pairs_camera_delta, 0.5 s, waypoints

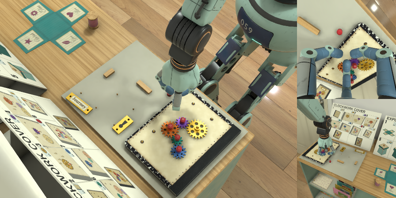R 73 -6 1001, -4 52 85, 80 53 -28, 18, tips 0 -17 132, 14 8 132, -15 9 133. Camera 1713, 3 -51 -86

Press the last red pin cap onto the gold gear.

position x=-12 y=-27 z=+32 rotation rx=+0.1 ry=+4.5 rz=+7.1 grip=+1 thumb thumb_x=+0 thumb_y=+0 thumb_z=+0 index index_x=+0 index_y=+0 index_z=+0 middle middle_x=+0 middle_y=+0 middle_z=+0
